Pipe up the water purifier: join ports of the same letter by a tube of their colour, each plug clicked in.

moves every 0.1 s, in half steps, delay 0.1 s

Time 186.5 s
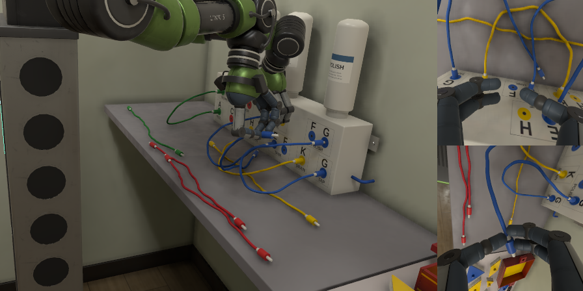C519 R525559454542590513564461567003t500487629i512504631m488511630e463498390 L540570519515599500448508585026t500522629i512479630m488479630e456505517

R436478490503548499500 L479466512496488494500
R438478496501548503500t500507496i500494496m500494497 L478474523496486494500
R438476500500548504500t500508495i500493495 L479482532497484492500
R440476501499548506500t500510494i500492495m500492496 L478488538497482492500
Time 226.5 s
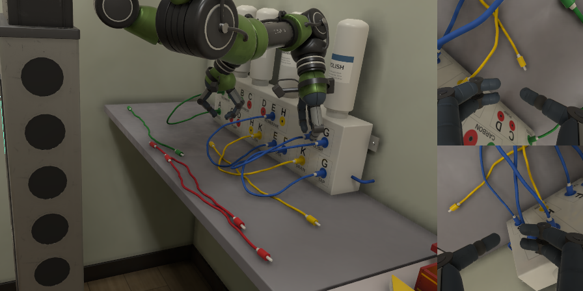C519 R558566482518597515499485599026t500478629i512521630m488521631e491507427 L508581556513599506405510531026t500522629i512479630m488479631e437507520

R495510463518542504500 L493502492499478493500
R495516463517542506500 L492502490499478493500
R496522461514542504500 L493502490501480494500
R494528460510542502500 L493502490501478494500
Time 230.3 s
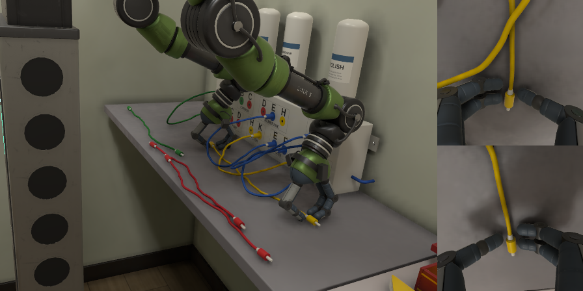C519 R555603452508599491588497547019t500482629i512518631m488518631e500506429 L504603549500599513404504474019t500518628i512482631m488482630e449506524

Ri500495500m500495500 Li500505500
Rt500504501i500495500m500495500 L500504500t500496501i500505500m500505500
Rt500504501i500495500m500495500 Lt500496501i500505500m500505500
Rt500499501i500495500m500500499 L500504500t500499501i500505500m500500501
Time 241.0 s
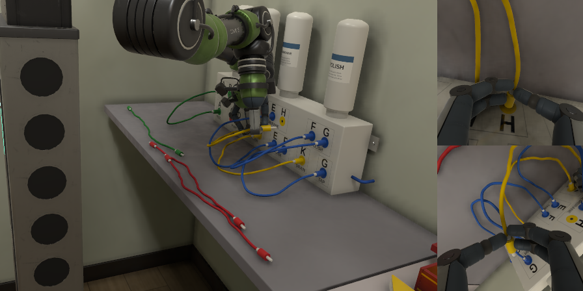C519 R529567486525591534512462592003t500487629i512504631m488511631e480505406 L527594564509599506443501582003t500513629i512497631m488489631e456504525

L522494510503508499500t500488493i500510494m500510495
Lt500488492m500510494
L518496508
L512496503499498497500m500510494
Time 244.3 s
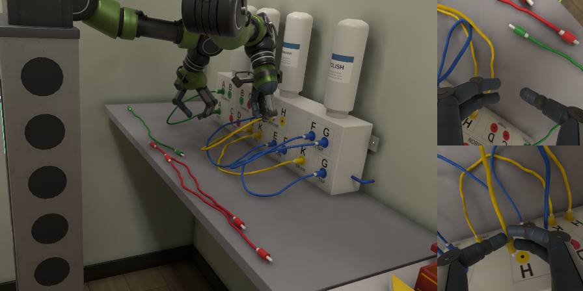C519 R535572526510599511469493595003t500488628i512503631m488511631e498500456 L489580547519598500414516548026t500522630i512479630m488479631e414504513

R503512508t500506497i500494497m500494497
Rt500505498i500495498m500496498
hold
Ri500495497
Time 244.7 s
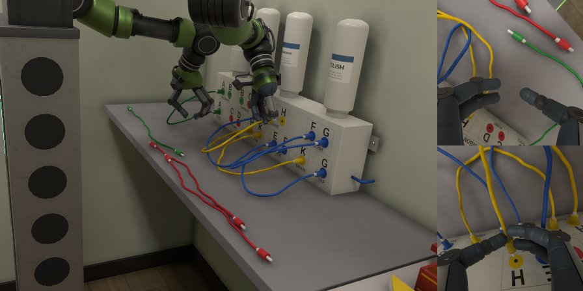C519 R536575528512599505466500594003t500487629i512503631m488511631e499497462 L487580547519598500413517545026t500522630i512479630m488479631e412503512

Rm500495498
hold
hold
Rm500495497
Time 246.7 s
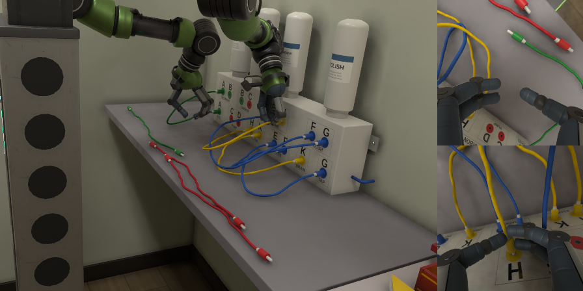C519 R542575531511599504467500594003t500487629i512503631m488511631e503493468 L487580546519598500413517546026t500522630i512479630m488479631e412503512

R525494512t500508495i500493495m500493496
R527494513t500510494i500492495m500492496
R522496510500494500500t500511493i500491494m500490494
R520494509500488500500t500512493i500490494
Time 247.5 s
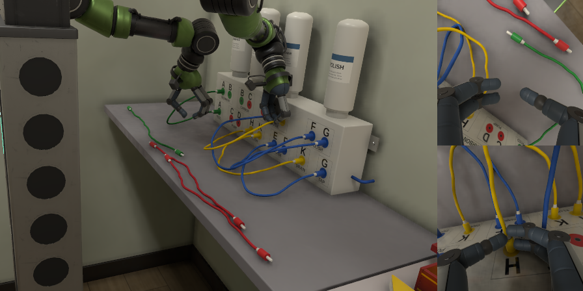C519 R544575532510599504463500593002t500488628i512503631m488511631e505491470 L486580546519598500413517546026t500522630i512479630m488479631e412503512

R495498497503510499500
R492498494
R492498494
hold
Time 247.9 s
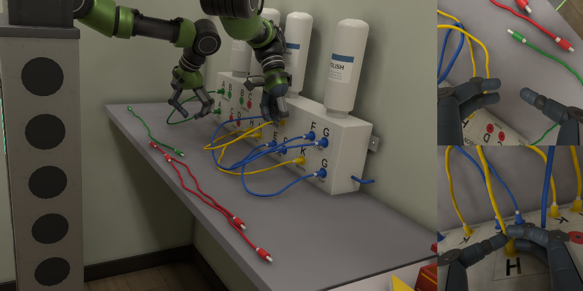C519 R544575532511599505467499594002t500488628i512503630m488511631e504492469 L487580547519598500413517546026t500522630i512479630m488479631e412503512

R494498495t500509495i500492495m500492495
Rm500491495
Rt500511494i500491494m500490494
Rt500512493i500490494
Rt500510494i500492495m500491495
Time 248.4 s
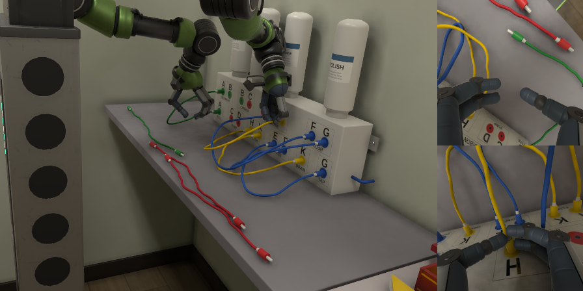C519 R543575532511599505467499594002t500488628i512503631m488511631e504493469 L487580547519598500413517545026t500522630i512479630m488479631e412503512

R495498496t500502498i500502498m500499497
R495494496t500493501i500514500m500507499
R494488495502500501500t500489502i500517500m500510500
R493480492504502502500t500488502i500516500m500510500 L500498496
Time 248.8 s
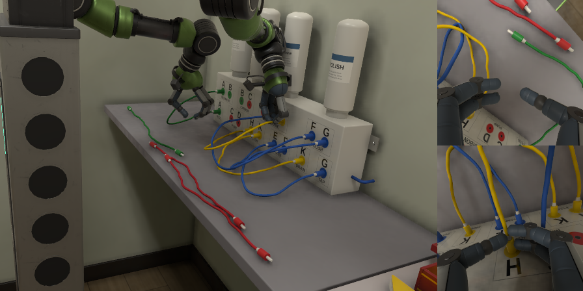C519 R543575532511599505467499594005t500488628i512507630m488512630e504493469 L487580546519598500413517546026t500522630i512479630m488479631e412503512

R494474489508502502500t500494501i500509500m500506500 L502498492500498500500
R496468476512508499500i500503500m500502500 L503498484500496500500
R499466464517512497500 L504500473500492500500
R502468444522520495500 L505500460502488501500
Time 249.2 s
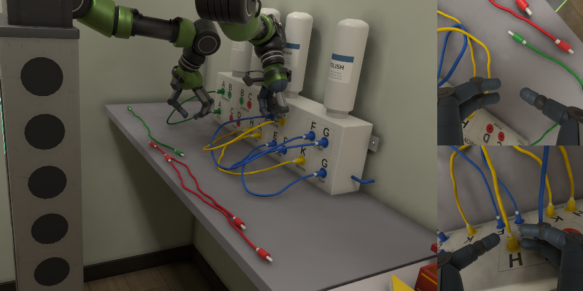C519 R542571531511599508469496595027t500477629i512521630m488521630e502496464 L487580546519598500412517545026t500522630i512479630m488479631e412503512

R503476427525528494500 L505500445501482498500
R500484410526534492500 L509500434500478496500
R494492398525538494500 L508500426498476495500
R490498388523540493500 L510500421497474492500
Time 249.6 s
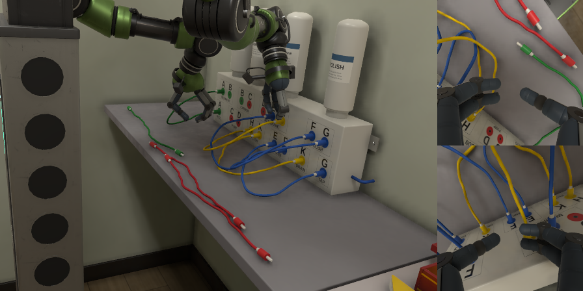C519 R543567521516597519482484597027t500478629i512521631m488521630e498503448 L488580538520598502409517537026t500522630i512479630m488479631e411503515

R487504381520544494500 L510500416498472490500
R480506376516544494500 L511502415498472490500
R476508372509544495500 L509504414498470490500
R470510369505544498500 L509504414497470492500
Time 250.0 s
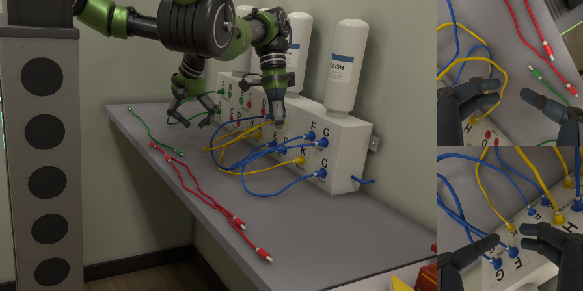C519 R542567502525593526505472596027t500478629i512521631m488521630e490507427 L491581525524597505405522522026t500522630i512479630m488479631e410503521

R466514370502542501500 L511506415498472495500
R463518370501542503500 L511506415499472497500
R463524370498542504500 L513506415499472502500
R467530372497542503500 L513506415500472504500
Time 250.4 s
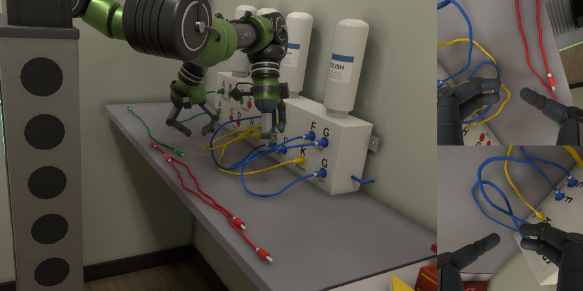C519 R538569483530593522525470592027t500478629i512521631m488521630e480506411 L493581512526596509404526508026t500522630i512479630m488479631e414504525

R470536374492542503500 L513506415500472509500
R476538376489544504500 L513506415499472513500
R478540380484544506500 L514506416498470514500
R481540383481544507500 L514508418496472518500
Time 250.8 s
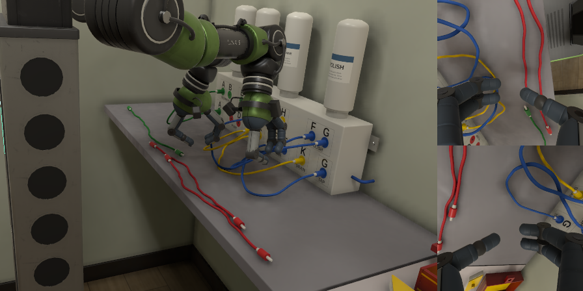C519 R532575459533594511550473582027t500478629i512521631m488521630e470503401 L495583497521597514403522490026t500522630i512479630m488479631e424506525

R483540384478542510500 L514510418496472518500
R485540385480542510500 L513512420496472518500
R483540384481542513500 L514516418494472517500
R483538389483540512500 L514518423495474515500
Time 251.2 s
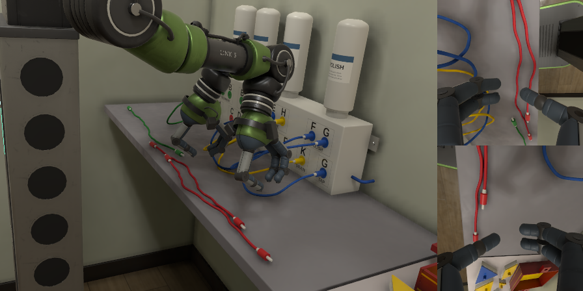C519 R530581441530595495568483572027t500478629i512521631m488521630e463501402 L497584485510598515404514476026t500522630i512479630m488479631e436507520

R483534398484538510500 L511518428495476511500
R488528415488532508500 L510516441497480507500
R490522436491522505500 L505514456498484504500
R492514459494514504500 L504508473499490502500
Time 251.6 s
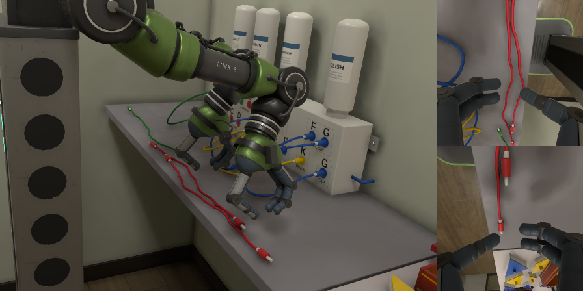C519 R528588421520596479584494554027t500478629i512521631m488521630e459501409 L500588471499599513408505460026t500522630i512479630m488479631e446506514

L500504487
hold
hold
hold
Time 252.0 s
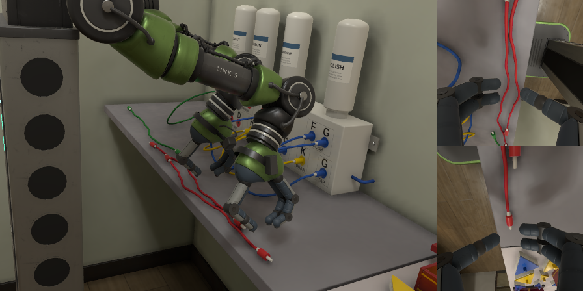C519 R527590416516596476587497548027t500478629i512521631m488521630e458502412 L500589467498599513410504456026t500522630i512479630m488479631e448506512

hold
hold
R499498502 L499500502
R500498504 L498500504
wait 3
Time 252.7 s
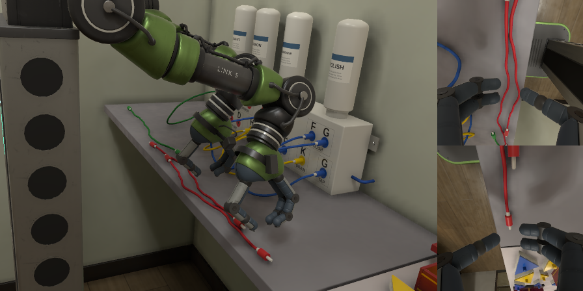C519 R527590416517596475587497548027t500478629i512521631m488521630e459502412 L500589468498599513410504456026t500522630i512479630m488479631e448506512

B500501500
B500507500
B500520500
R497498503 B500534500
B500545499
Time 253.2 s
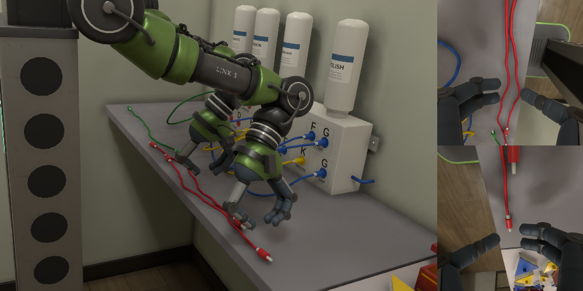C519 R526590418516596476587497548027t500478629i512521631m488521630e457502415 L499589470498599513410504456026t500522630i512479630m488479631e446506515

B500554499
B500559499
B500560500
B500557500
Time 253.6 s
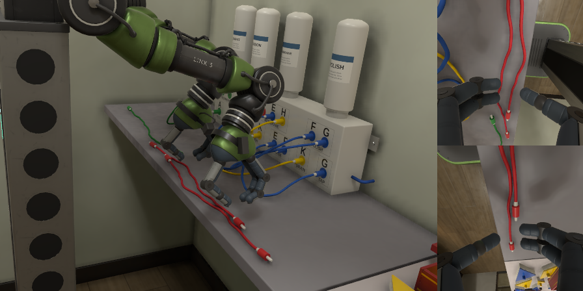C519 R516590436517596475587497548027t500478629i512521631m488521630e446502435 L489589488498599513410504456026t500522630i512479630m488479631e435506536

B500551499
B500541499
B500530500
B500517500
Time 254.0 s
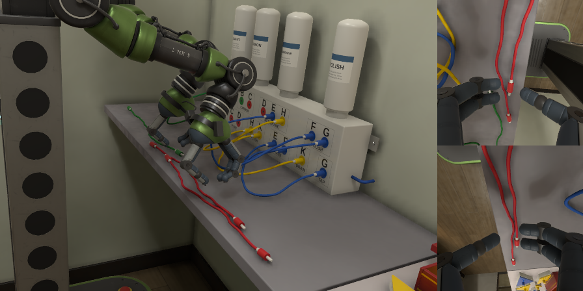C519 R504589460517595475588497548027t500478629i512521631m488521630e436502455 L477589511498599513410504457026t500522630i512479630m488479631e425506555

hold
hold
hold
hold
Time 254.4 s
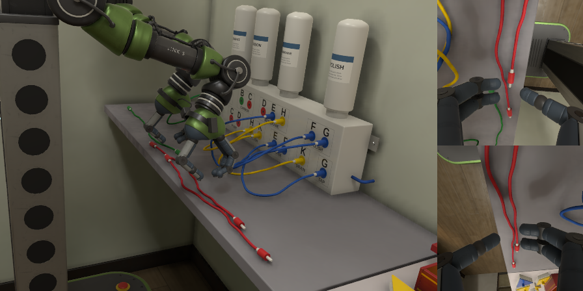C519 R502590463517595475588497548027t500478629i512521631m488521630e434502459 L475589515498599513410504457026t500522630i512479630m488479631e424506559

hold
hold
hold
hold
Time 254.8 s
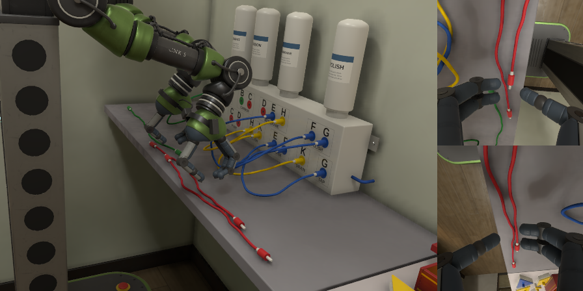C519 R502590463516596475588497548027t500478629i512521631m488521630e434502459 L476589514498599513410504457026t500522630i512479630m488479631e423506559

hold
hold
R519500465502500505500 L498502499
R536502431502500510500
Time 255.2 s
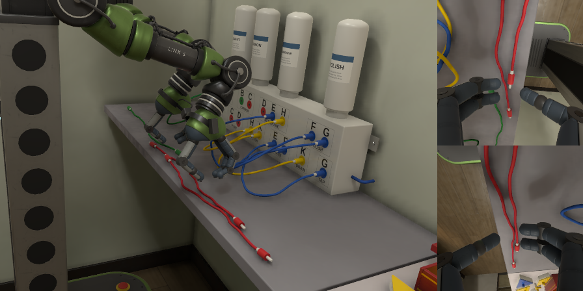C519 R502590463516596475588497548027t500478629i512521631m488521630e434502459 L476589514498599513410504457026t500522630i512479630m488479631e423506559

R550502402506500511500 L499504502
R553502390510500507500 L500506500
R556502385512500503500 L501506498
R555502380512500499500 L501506498
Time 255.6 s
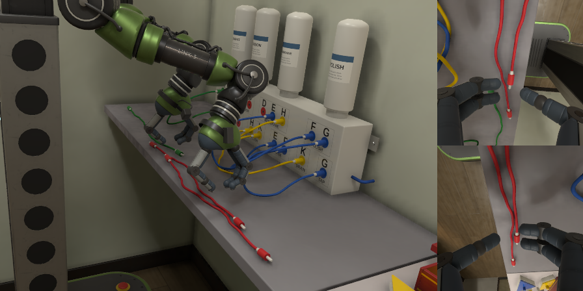C519 R510590450511597479588500548027t500478629i512521631m488521630e439504468 L476590514498599513410504457026t500522630i512479630m488479631e424506559

R555502380511500501500 L499506497
R553502381510498502500 L498506499
R550502393510498502500 L498504499
R543502407507500503500 L498504499
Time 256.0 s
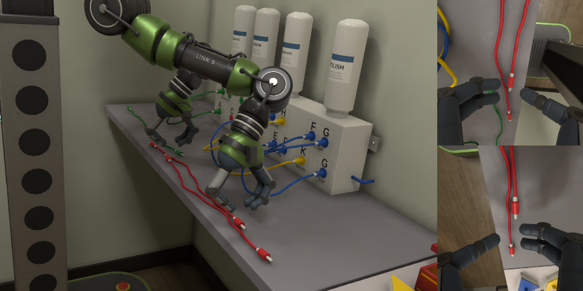C519 R519591431511599487588497548027t500478629i512521631m488521630e452506472 L476591514498599513410504457026t500522630i512479630m488479631e424505558

R532500431505500503500
R523498451 L497502501
R511498472
hold
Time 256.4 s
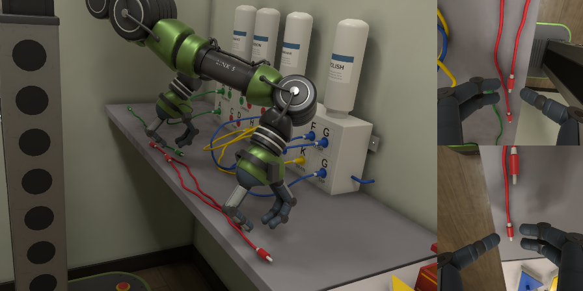C519 R526592418509599491588496548027t500478629i512521631m488521630e464507468 L476591514498599513410504457026t500522630i512479630m488479631e425505558

hold
hold
hold
R498520504t500501500i500499500m500499500 L494522508t500499500
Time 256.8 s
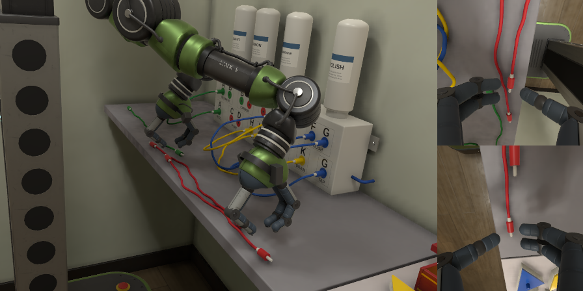C519 R527592416509599491588496548027t500478629i512521631m488521630e465507468 L476591514498599513410504457026t500522630i512479630m488479631e425505558

R500540504t500506497i500496498m500496498 L491542514498500499500t500496498i500503499m500503499
R499550506500502500500t500502499i500499499m500499499 L491552515t500497500i500503500m500503500
R498544504t500507497i500495498m500495498 L492544512t500497498i500502499m500503499
R498532504t500500501i500500501m500500501 L493534506t500492497i500506498m500506498
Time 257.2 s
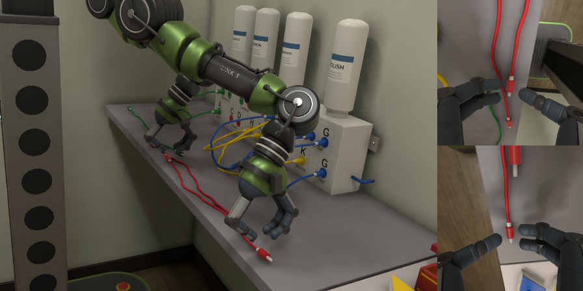C519 R527596416509599491588496548022t500480628i512519630m488519630e467507467 L475596515498599513410504457023t500520629i512480630m488480630e425505558

R497522501500500500500t500505498i500496499m500496499 L493524501500500500500t500499500i500501500m500501500
R497518501t500499501i500500501m500500501 L494518495t500495498i500504499m500504499
R497514501t500498502i500501501m500500501 L496514489t500501502i500500501m500500501
R497512501 L501512489t500502502m500500501
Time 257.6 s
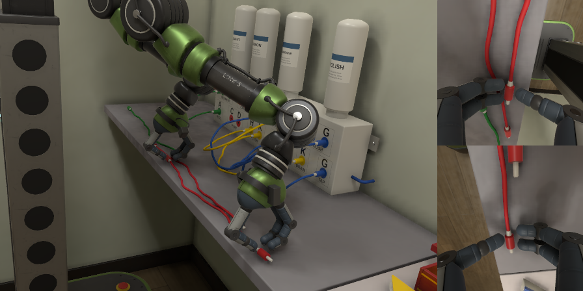C519 R527602417509599491588497548016t500484627i512516629m488517629e469506465 L474602516498599512410504457015t500516627i512484629m488484630e427505557

R497510501i500501501 L502510490i500499501
Li500499501m500499501
L502504496
hold
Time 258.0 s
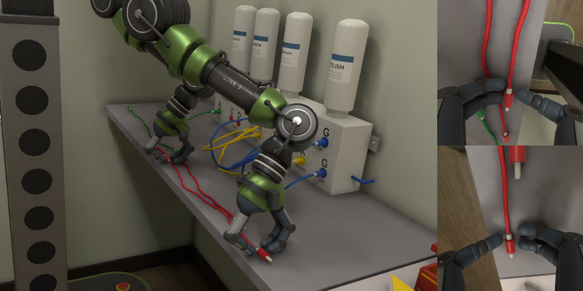C519 R527603417509599491588497548019t500482629i512518631m488518630e470506465 L475603514498599512410503457015t500516629i512484630m488484630e429504555

Rt500503501i500496500m500496500 Lt500497501i500503501m500504500
Rt500504501i500495500m500495500 L498504499i500504500m500505500
Ri500495500 Lt500496501i500505500
Rt500504501i500495500m500495500 Lt500496501i500505500m500505500
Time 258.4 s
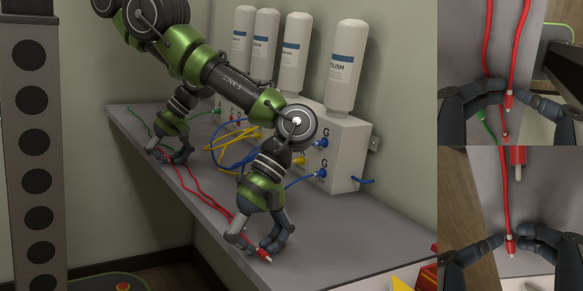C519 R527603417509599491588497548014t500484629i512516631m488515630e470506465 L475603514498599512410504457012t500514629i512485631m488486631e429504555

Rt500504501i500495500m500495500 Lt500496501i500505500m500505500
Rt500499501i500495500m500501500 Lt500501501i500505500m500500499
Ri500495500m500501500 Li500505500
Ri500495500 L497506503i500505499m500499499
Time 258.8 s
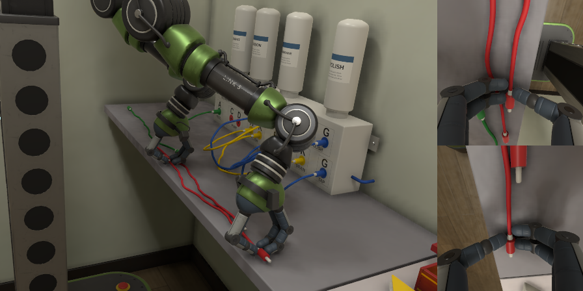C519 R527603417509599491588497548007t500487629i512510631m488513631e470506465 L475603514498599512410504457006t500511629i512489631m488488631e429504555

Ri500495500 Li500506500
Ri500495500
Ri500495500 Lt500498500i500502499m500501500
Ri500495500 Lt500493496i500505496m500505497
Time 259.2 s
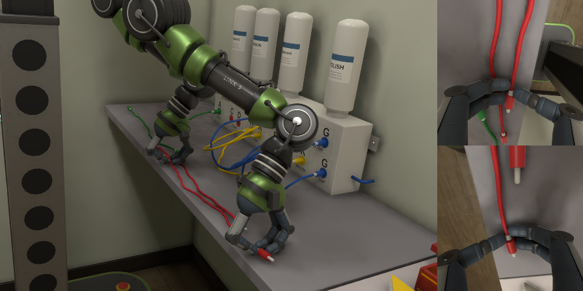C519 R527603417509599491588497548007t500486629i512505631m488514631e470506465 L476603514498599512410504457006t500513629i512492631m488487630e429504555

Rt500504498i500497498m500496498 Lt500488492i500508494m500509495
Rt500509495i500494496m500492496 Lt500488492i500510494m500510495
Rt500513492i500491493m500489494
Ri500491494
